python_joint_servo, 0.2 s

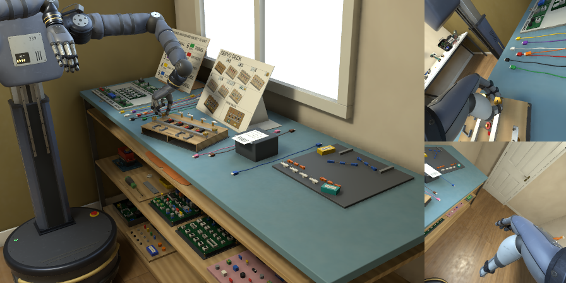R joints 113 8 -86 108 78 -96 99, 435 73 1168, 0 0 -100, 100 0 0, 96, tips 15 -12 123, 21 106 124, 4 106 125, -13 107 122, -28 104 102. L joints 45 88 -74 94 -61 82 51, 296 466 863, 0 0 -100, 57 82 0, 13, tips 15 -32 124, 24 -59 125, 7 -60 125, -10 -41 57, -21 -41 51. Torso joints 726. Base. Camera 2052 -331 1544, -79 47 -40, 52 85 -5
right.servo_j([1.977, 0.137, -1.498, 1.889, 1.356, -1.682, 1.733])
right.gripper.move(0.096)
right.move_thumb(0.015, -0.012, 0.123)
right.move_index(0.021, 0.106, 0.124)
right.move_middle(0.004, 0.106, 0.125)
right.move_ring(-0.013, 0.107, 0.122)
right.move_little(-0.028, 0.104, 0.102)
left.servo_j([0.787, 1.539, -1.293, 1.640, -1.070, 1.431, 0.895])
left.gripper.move(0.013)
left.move_thumb(0.015, -0.032, 0.124)
left.move_index(0.024, -0.059, 0.125)
left.move_middle(0.007, -0.060, 0.125)
left.move_ring(-0.010, -0.041, 0.057)
left.move_little(-0.021, -0.041, 0.051)
torso.move(0.726)
base.move(0.000, 0.000, 0.000)

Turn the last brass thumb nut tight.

right.servo_j([1.977, 0.136, -1.498, 1.889, 1.357, -1.682, 1.733])
left.servo_j([0.813, 1.450, -1.261, 1.675, -1.297, 1.642, 0.652])
left.gripper.move(0.000)
left.move_thumb(0.017, -0.054, 0.116)
left.move_index(0.022, -0.050, 0.121)
left.move_middle(0.006, -0.049, 0.120)
left.move_ring(-0.010, -0.042, 0.056)
